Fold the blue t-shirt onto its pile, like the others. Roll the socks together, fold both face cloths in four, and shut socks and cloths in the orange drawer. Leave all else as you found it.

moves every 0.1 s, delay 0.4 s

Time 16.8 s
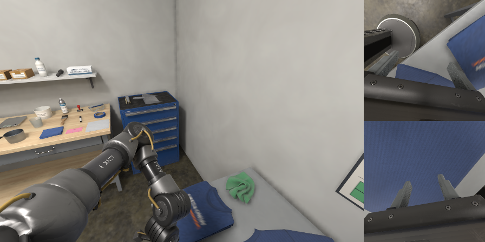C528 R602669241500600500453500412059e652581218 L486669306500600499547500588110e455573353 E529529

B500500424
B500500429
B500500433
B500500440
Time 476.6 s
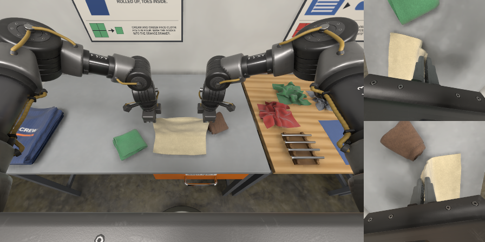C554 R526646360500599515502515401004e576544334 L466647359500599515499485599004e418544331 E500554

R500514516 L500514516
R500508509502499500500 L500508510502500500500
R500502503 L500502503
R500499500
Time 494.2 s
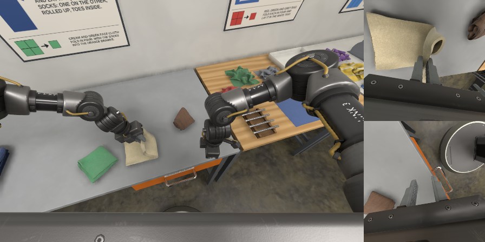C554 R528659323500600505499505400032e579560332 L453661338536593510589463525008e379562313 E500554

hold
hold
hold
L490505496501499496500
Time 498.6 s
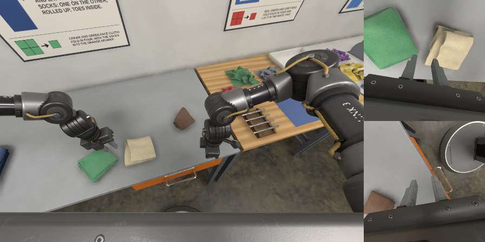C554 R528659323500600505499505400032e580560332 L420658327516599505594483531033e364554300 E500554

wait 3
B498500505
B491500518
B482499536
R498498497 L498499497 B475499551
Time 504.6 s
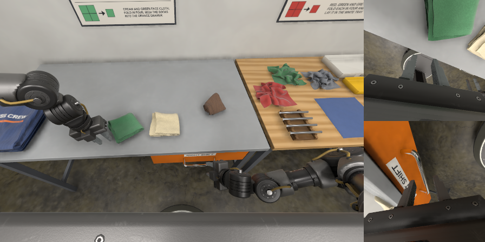C554 R530681313465578551505556418039e620606290 L420640327516599505594483531033e362543297 E500554

hold
hold
R499500501
R499500501
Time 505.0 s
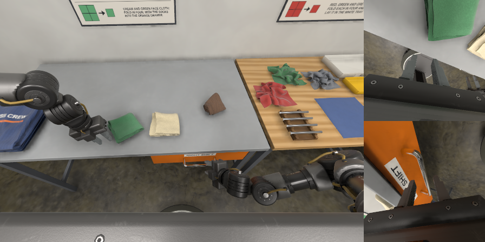C554 R529683316463575554506560420039e618609289 L420640327516599505594483531033e362543297 E500554

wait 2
R497508505500500501495
R494515510500500501491
R492517511
R493516510
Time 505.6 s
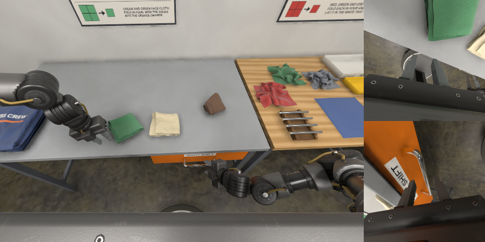C554 R529683316463575554505560420039e618609289 L420640327516599505594483531033e362543297 E500554

R496510506
hold
hold
hold
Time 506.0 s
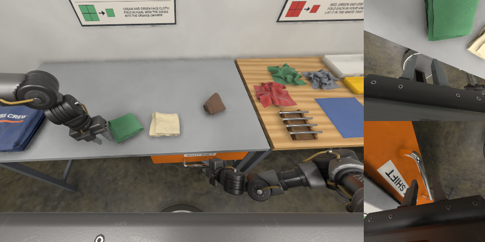C554 R526688319462575554505560420030e615611290 L420640327516599505594483531033e362543297 E500554

hold
R501500500
hold
hold
hold
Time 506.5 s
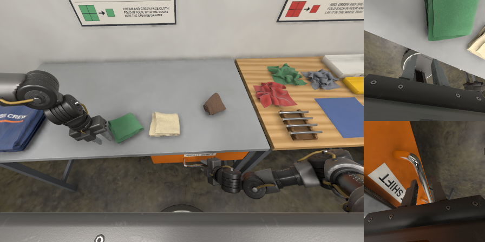C554 R525690321462575554505560420030e613612291 L420640327516599505594483531033e362543297 E500554

R500500499500500500488
hold
hold
hold
R500499500500500500489
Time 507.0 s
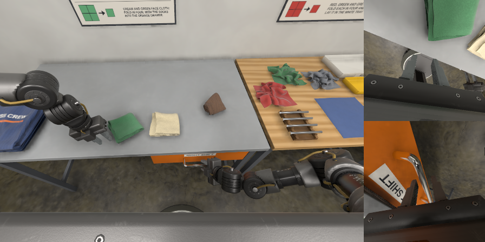C554 R526690321462575554505560420030e613611291 L420640327516599505594483531033e362543297 E500554

hold
R500500500
hold
hold
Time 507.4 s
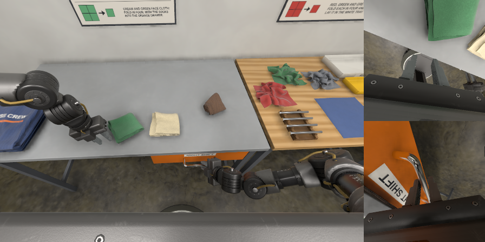C554 R526690321462575554505560420013e613612291 L420640327516599505594483531033e362543297 E500554

R500500500500500500504
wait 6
R500500499
R500500498
R500500496
R501500493
R501500491
R501500488
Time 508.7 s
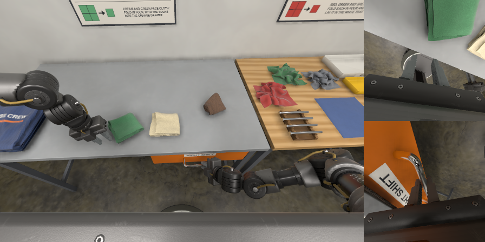C554 R526690321462575554506560420012e613611291 L420640327516599505594483531033e362543297 E500554

R501500485
R501500482
R501500482
R501500482
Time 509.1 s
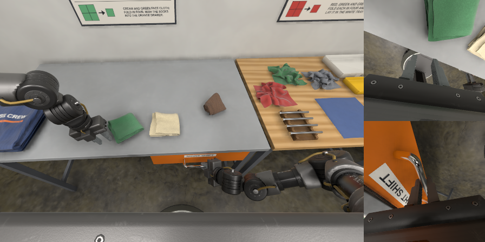C554 R526690319462575554505561421012e614612290 L420640326516599505594483531033e362543296 E500554

R501500482
R501500480
R501500479
R501500478
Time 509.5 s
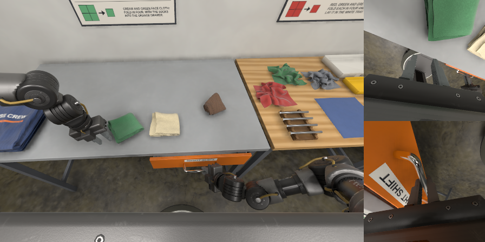C554 R526690313462575554506561421012e614614287 L420640327516599505594483531033e362543297 E500554

R501500478
R501500478
R501500479
R501500478
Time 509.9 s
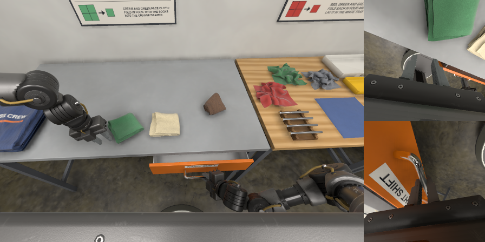C554 R527690305462575554506560421012e614617281 L420640327516599505594483531033e362543296 E500554

R501500478
R502500478
R502500479
R502500479
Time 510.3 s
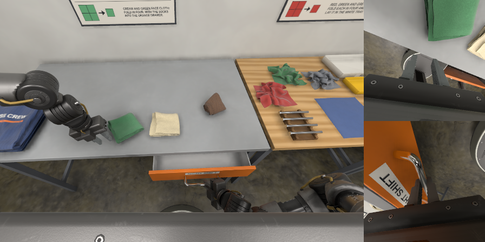C554 R527690297462575554506560421012e614621275 L420640327516599505594483531033e362543296 E500554

R502500479
R502500481
R501500482
R501500484
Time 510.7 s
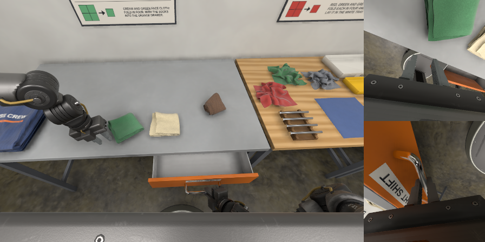C554 R528690289462575554506560421012e614624268 L420640327516599505594483531033e362543296 E500554

R501500486
R501500489
R501500491
hold
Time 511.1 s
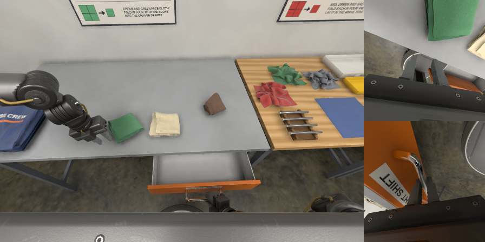C554 R528690281462575554506561421012e614626261 L420640327516599505594483531033e362543297 E500554

hold
hold
R501500497
R501500495
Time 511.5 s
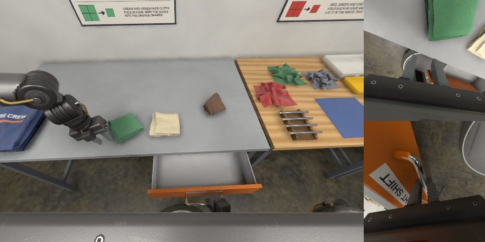C554 R529690278462575554506560421012e614627258 L420640327516599505594483531033e362543297 E500554

R501500493
R501500492
R501500491
R501500492
R501500492
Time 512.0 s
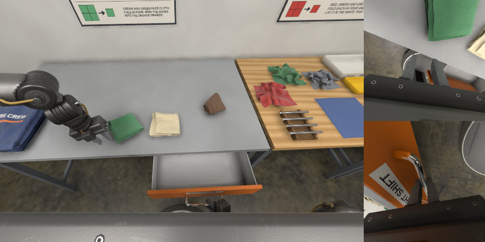C554 R529690277462575554506560421012e614628257 L420640327516599505594483531033e362543296 E500554

R501500492
R501500492
R501500492
R501500492
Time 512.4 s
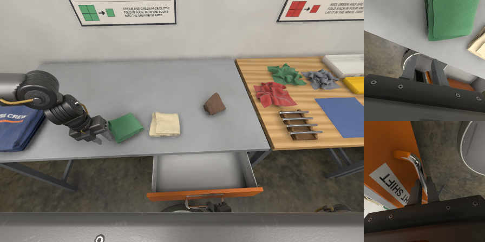C554 R529690274462575554506560421012e613628255 L420640327516599505594483531033e362543297 E500554

R501500492
R501500492
R501500492
R501500493
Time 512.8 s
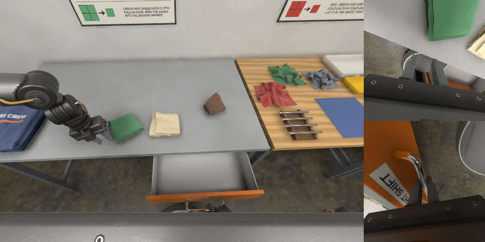C554 R529690272462575554506560421012e613629252 L420640327516599505594483531033e362543297 E500554

R501500493
R501500492
R501500491
R501500492
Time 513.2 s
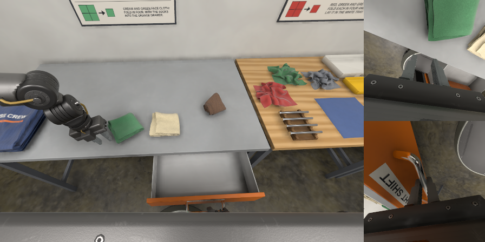C554 R529690269462575554506560421012e613629250 L420640327516599505594483531033e362543297 E500554

R501500492
R501500493
R501500492
R501500492
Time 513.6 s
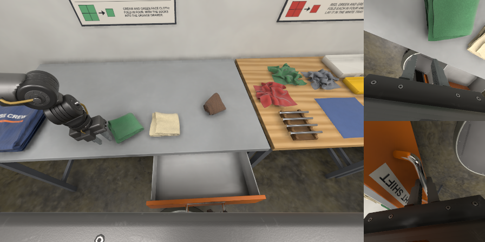C554 R529690267462575554506560421012e613629248 L420640327516599505594483531033e362543296 E500554

R501500492
R501500492
R501500492
R501500492
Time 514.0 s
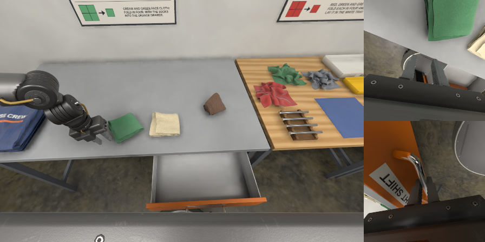C554 R529690264462575554505560421012e613630246 L420640327516599505594483531033e362543296 E500554

R501500492
R501500492
R501500492
R501500492
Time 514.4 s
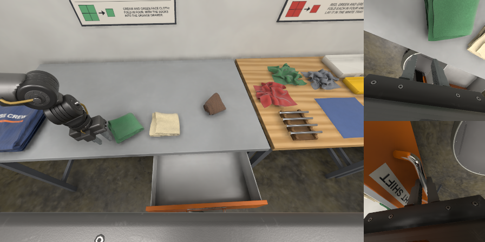C554 R530690262462575554505560421012e613630244 L420640327516599505594483531033e362543297 E500554

hold
hold
hold
R500500500500500500500
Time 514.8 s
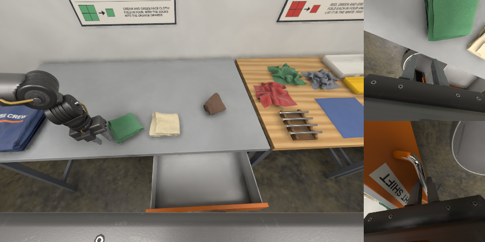C554 R530690260462575554505560421012e613630242 L420640327516599505594483531033e362543297 E500554

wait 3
R500500500500500500510
R500500500500500500506
hold
hold
R500500500500500500512
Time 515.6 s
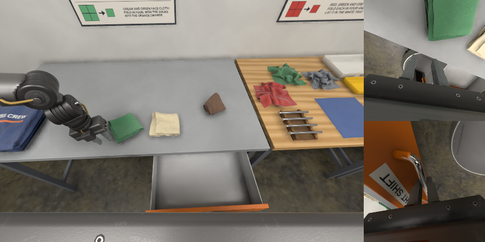C554 R530690259462575554506560420012e613630241 L420640327516599505594483531033e362543297 E500554

hold
hold
hold
R500500500500500500506
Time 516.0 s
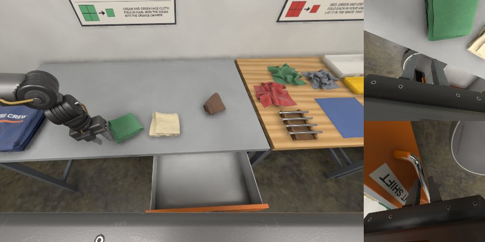C554 R530690259462575554506560420018e613630241 L420640327516599505594483531033e362543297 E500554

R501498498
R503496496e505497490
R505493493e508495483
R505488491500500501504e510493478
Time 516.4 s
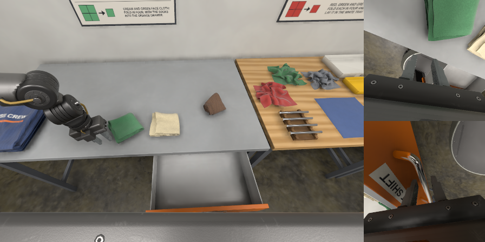C554 R530690259462575554506560420030e613630241 L420640327516599505594483531033e362543297 E500554

R508482488e513489471
R510478486e514486467
R507484490e509490477
hold
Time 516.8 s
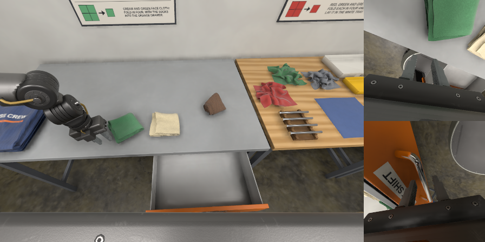C554 R531688257462575554506560420040e615629237 L420640327516599505594483531033e362543297 E500554

hold
hold
R511488501497498503504e521484502 L501500501
R521477502494496506507e542467511 L501501502500499501500
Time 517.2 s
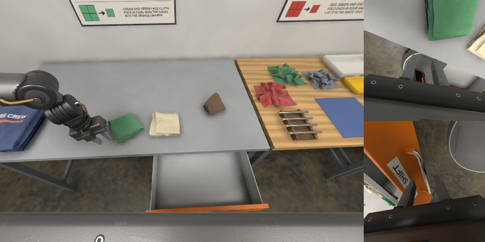C554 R534681252462575554505560420040e620624226 L420640327516599505594483531033e362543297 E500554

R525474505493494507500e547460524 L503501504499498502500
R523476508493494507503 L503501506
R521480510492494508500 L503501506499499501500
R518483510492494507505 L502501505499499501503
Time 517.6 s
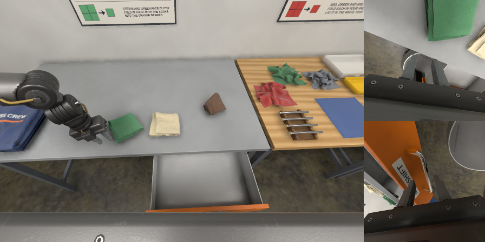C554 R538677253459575551505558419041e624622226 L420640327516599505594483531033e362543297 E500554

R518487513492495503500 L502501506499498502500
R518490519492495499505 L503501507499498503500
R517492526492495497500 L505501508499498503500
R516493531492496497505 L505500509499497503500
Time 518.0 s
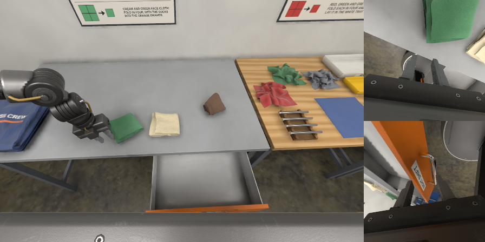C554 R545668256448575540506550414050e642604238 L421641329514599504593486533033e364543300 E500554

R514494536492496497500 L504500510499497502500
R512495539492496497505 L504501511499498502500
R508495539492496497500 L504501511499498503503
R505494540492496496504e492485543 L506501510498497503500
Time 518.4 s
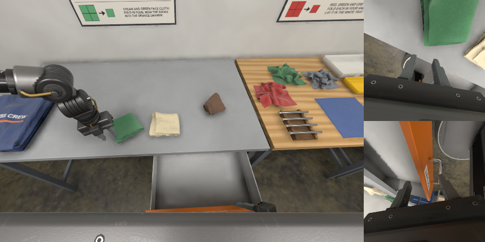C554 R554663266446580526513539409065e651586251 L423641333510600502593490536036e369542305 E500554

R502493541494496494500 L506501511498497503500
R500492542497496492505 L505501512499497503500
R497490542499496491500 L504501511499497503500
R495488543499496491504 L505501511498497503503
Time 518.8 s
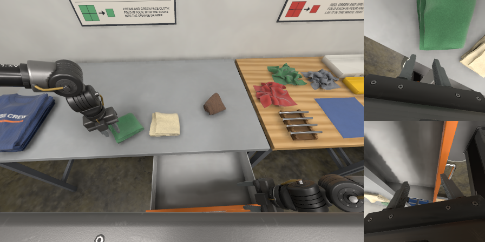C554 R558661280448584515519529406070e653575265 L424641337506600501592494539038e374542309 E500554

R495488545499496491500 L506501512498497504500
R495489545499495491504e472482546 L506502512499498504500
R495489546500495491500e472481542 L506502512499498503500
R495489545500496491504e470482538 L505502512498497503500
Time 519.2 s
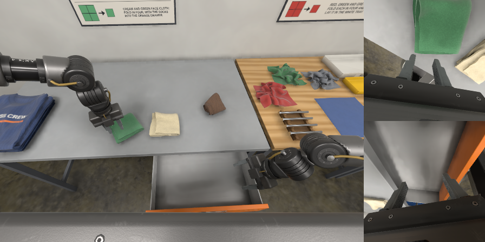C554 R558657300457590508528521406083e646570284 L427642342501600498590500544042e381542314 E500554

R494490544499496491500 L505502512498497503500
R494491544499496492504 L506502511499497503503
R494493543500496492500 L505503511499497503500
R495494541500496492500 L505503510499497504504
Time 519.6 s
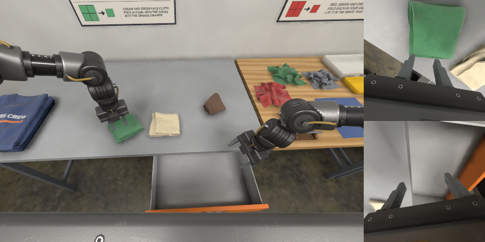C554 R556652320469595504537516408091e634563302 L429643348496600495588505548042e388542319 E500554

R494495540501496493500 L505503510499497503500
R494497540503496493505e468490520 L505502510499498503500
R493497539503497494500e467490519 L504503509499498503500
R493497539503497495500 L504503509499498502500
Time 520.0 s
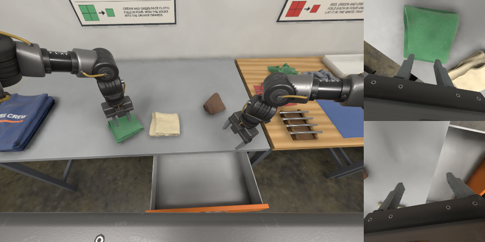C554 R553648339481598502544510411095e621557316 L432644353492599493585511552046e396543324 E500554

R493498538504496495500 L504504509499498502500
R491498538504496494504 L505504509499498503503
R491498538504497494500 L504504509499498503500
R491498538504497494500 L504503508499498502500
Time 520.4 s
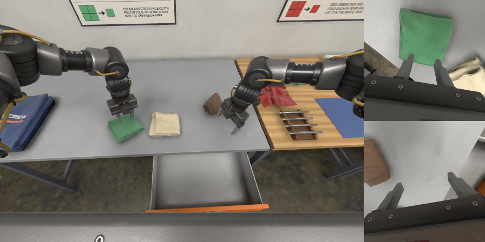C554 R550647356490599504549508413100e606553325 L434645357488599490582515555046e404545327 E500554

R490498537503496494500 L504504508499498502500
R489498536503496495504 L504505508499497503500
R490499536504496495500 L504505507499497503500
R491500533504497495500 L504504507499498502500
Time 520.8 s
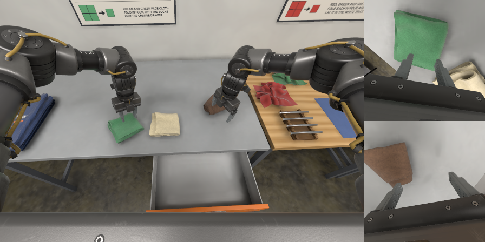C554 R546646373498600508555508417104e591552330 L435647361485598488580519557049e412547329 E500554

R494500520502498496500 L502502504
hold
R500500500501500500500
hold
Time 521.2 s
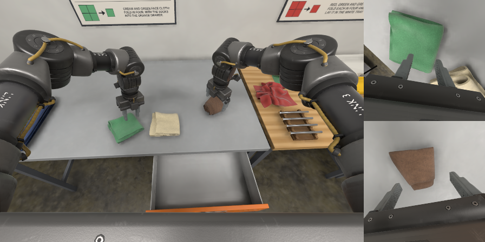C554 R542645387504599512560507420108e573552334 L437649364482597486577523559049e420550331 E500554

hold
hold
hold
L499500500
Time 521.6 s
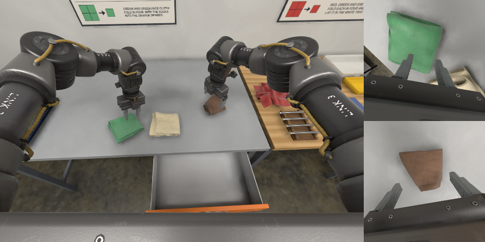C554 R540645392507599514561507421108e565554334 L438650365481597485577524560049e422551331 E500554

hold
hold
R500514500 L500509501500498501500
R500528500500499500500 L499519502500497501500
